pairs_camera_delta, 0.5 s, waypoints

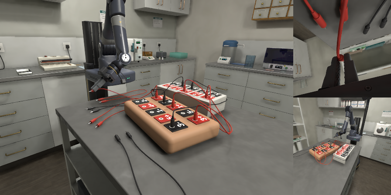R -263 -46 838, -62 73 -30, 65 25 -72, 10. Base. Camera 1170, 2 -94 -34

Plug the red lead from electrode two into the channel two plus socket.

position x=+19 y=-105 z=-41 rotation rx=+7.7 ry=+6.6 rz=-10.9 grip=-10 | base forward=+0 left=+0 turn_left=+0.0
